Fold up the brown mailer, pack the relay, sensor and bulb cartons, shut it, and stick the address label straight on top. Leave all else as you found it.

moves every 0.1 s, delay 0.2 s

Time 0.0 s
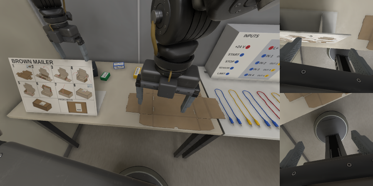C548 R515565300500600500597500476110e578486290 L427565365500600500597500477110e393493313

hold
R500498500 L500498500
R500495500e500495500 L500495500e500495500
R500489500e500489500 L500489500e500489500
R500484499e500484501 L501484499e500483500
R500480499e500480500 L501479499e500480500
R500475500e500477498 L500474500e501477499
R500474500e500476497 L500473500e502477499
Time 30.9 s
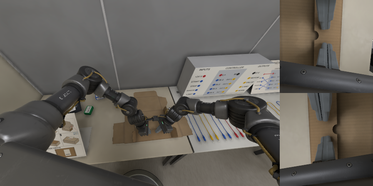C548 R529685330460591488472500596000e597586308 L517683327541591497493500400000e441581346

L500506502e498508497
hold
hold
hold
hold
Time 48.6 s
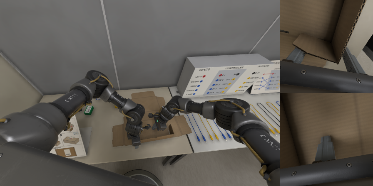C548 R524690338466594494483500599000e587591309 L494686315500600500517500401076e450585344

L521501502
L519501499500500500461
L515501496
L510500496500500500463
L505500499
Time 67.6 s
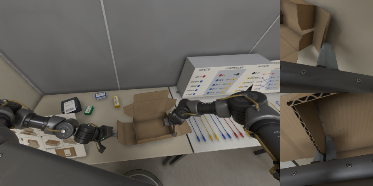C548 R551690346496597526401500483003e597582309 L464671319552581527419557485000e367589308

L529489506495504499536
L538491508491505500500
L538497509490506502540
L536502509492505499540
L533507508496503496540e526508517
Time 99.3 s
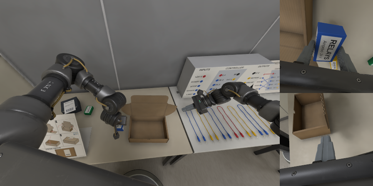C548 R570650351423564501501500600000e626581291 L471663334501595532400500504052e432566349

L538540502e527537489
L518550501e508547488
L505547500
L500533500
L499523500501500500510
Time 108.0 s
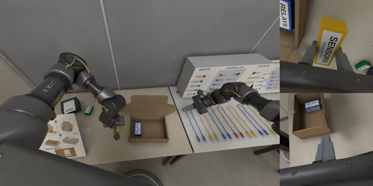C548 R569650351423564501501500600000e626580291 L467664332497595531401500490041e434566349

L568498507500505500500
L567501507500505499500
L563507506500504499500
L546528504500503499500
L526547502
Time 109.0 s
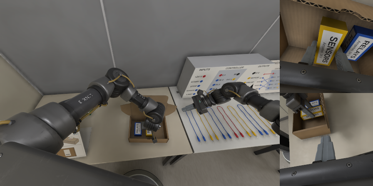C548 R569650351423564501501500600000e626580291 L515684335500595531400500501041e473580338

L500503499500500500500
hold
L499500500
hold
hold
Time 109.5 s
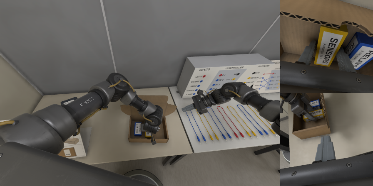C548 R569650351423564501501500600000e626580291 L515689335500595531400500501048e473584337

hold
L499471500
L497443498
L485434490500501503500e502449512
L469444480500502508500e514439506
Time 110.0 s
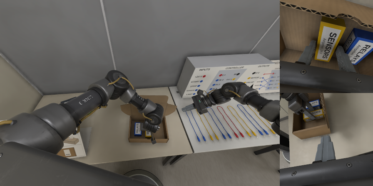C548 R569650351423564501501500600000e626580291 L515681335500595531400500501048e472581338

L452460476500503511500e516446500
Re500501500 L439472480501503512506e511454498
L432482497500502509500e484468506
L430486517e454478517
L431489529e429483521
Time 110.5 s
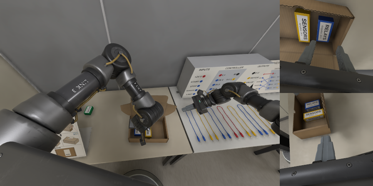C548 R569650351423564501501500600000e626580291 L493658326489594532401487506050e476555342

L433491532500500501504e416488517
L434491532e403496510
L436490531500500500500e394496499
L436490532e392500487
L435491532500500500510e395503475
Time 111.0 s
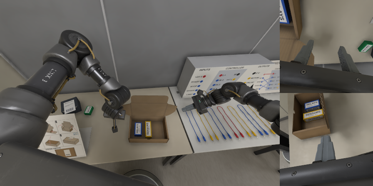C548 R570650351423564501501500600000e626580291 L459653341487594532401484506058e440548349

L435494532e402508464
L436499532e414514459
Re500501501 L438513531500500502500e434521460
L441526530501500503500e454523468
L444535529501501503500e470521475
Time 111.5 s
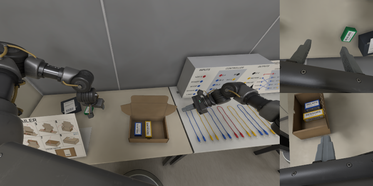C548 R570650351423564501501500600000e627580291 L426651358487594531401484506068e388550336

L448537529501501503500e477525479
L457532524501501502500e485521485
L467525517501501501500
L483513510501501501500
L495505503
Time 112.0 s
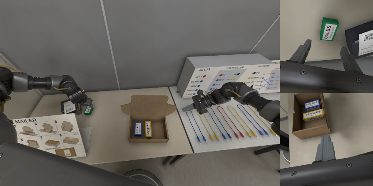C548 R570650351423564501501500600000e627580291 L399667372483593532402480507068e372562323

hold
L502500500
L502500501
L502510501
L502527501
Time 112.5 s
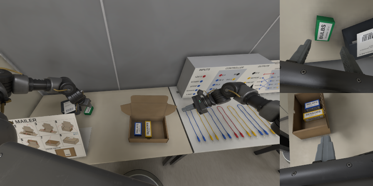C548 R569650351423564501501500600000e626580291 L396670374482593532403479507068e371563322

L501540502
L498543506
L497533507
L498516504500500499500
L499503501
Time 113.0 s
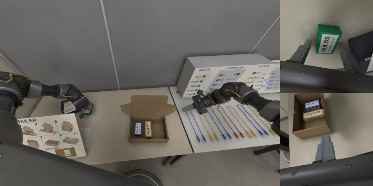C548 R569650351423564501501500600000e626580291 L396686375482593532403479507068e377572325

hold
L500500499500500500481
hold
hold
hold
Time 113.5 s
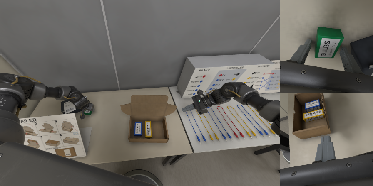C548 R569650351423564501501500600000e626580291 L396688376483593532402480507060e378575326

hold
L500499500500500500490
L500499500500500500490
L500499500500500500490
L500499500500500500490
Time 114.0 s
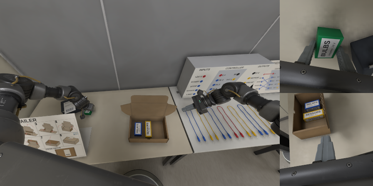C548 R569650351423564501501500600000e626580291 L396688376483593532402479507049e378575326

L500494500501500500490
L500486499
L500473498500500500500
L500458496e485473493
L500461495e486474493
L500479496
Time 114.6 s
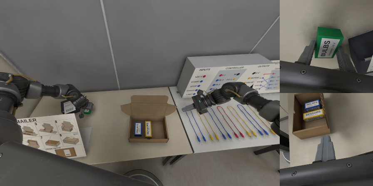C548 R570650351423564501501500600000e626580291 L396682376483593533402479507049e376571324

hold
hold
hold
L513482493500499498500
L529466484500499495500
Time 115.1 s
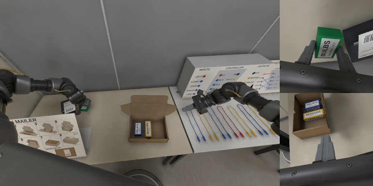C548 R569650351423564501501500600000e626580291 L396672374483593532402479507049e372564323

L547472475500499495500
L558491469499498495500
L566502467499498495500e529506526
L566505467499499495500e537508529
L565504464500499495500e544509531
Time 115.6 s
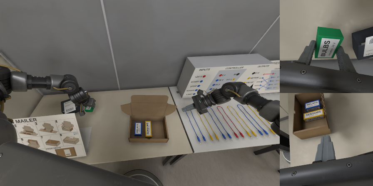C548 R570650351423564501501500600000e626580292 L413662366489594532401486505049e374561325

L562502460500499495500
L559501454499499495500
L557500452499498496500
L558500457499498496500e584507528
L561500465500499497500e598499525
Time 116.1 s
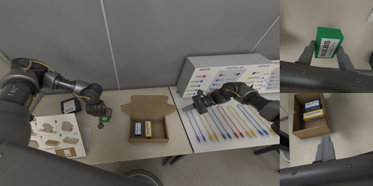C548 R569650351423564501501500600000e626580291 L446664346497595532400495503049e397567339

L566499480500499498500e602487516
L570498495e591483506
L573498503
L573498505
L571498505
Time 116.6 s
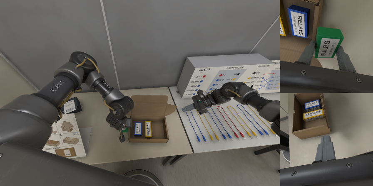C548 R569650351423564501501500600000e626580291 L478664331500595531400500501049e443565349

L572498506
L572499505e553499481
L569503505
L555523504
L536545503e523541479
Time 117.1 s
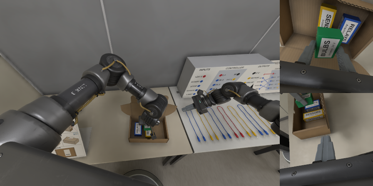C548 R569650351423564501501500600000e626580291 L516663334500595531400500501049e474565342

L516550502e507546484
L503544502e496542489
L497530501e494529493
L497520501501500500510
L499510500501501500505
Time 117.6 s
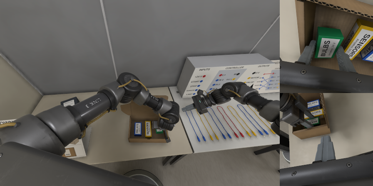C548 R569650351423564501501500600000e626580291 L533681335500595531400500501049e485581332

L499504500
hold
hold
hold
hold
